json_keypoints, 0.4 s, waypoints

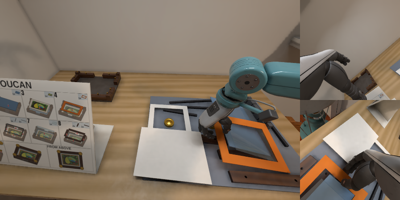R 435 -218 87, -1 -53 -85, 2 85 -53, 28, tips 15 25 124, 24 68 125, 6 68 125. L 387 190 483, 31 0 -95, -95 0 -31, 96, tips 15 12 123, 21 -106 124, 4 -106 125. Base. Head 3 44. Camera 193 4 465, 72 4 -69, 5 -100 0
{"right": {"points": [436.5, -154.8, 188.8, 434.9, -238.8, 99.8, 435.8, -198.1, 74.4], "thumb": [15.3, 25.3, 124.4], "index": [24.0, 68.2, 125.3], "middle": [6.5, 68.1, 125.4]}, "left": {"points": [350.1, 189.8, 597.1, 331.8, 190.4, 465.1, 442.2, 190.0, 500.7], "thumb": [15.2, 12.0, 123.1], "index": [21.2, -105.6, 124.2], "middle": [4.1, -106.2, 125.3]}, "base": [0.0, 0.0, 0.000], "head": [0.054, 0.768]}

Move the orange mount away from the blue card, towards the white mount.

{"right": {"points": [436.3, -168.5, 178.4, 434.9, -252.5, 89.4, 435.8, -211.7, 63.9], "thumb": [15.2, 24.9, 124.5], "index": [24.0, 68.3, 125.2], "middle": [6.4, 68.8, 125.5]}, "base": [-0.2, 0.0, 0.000]}
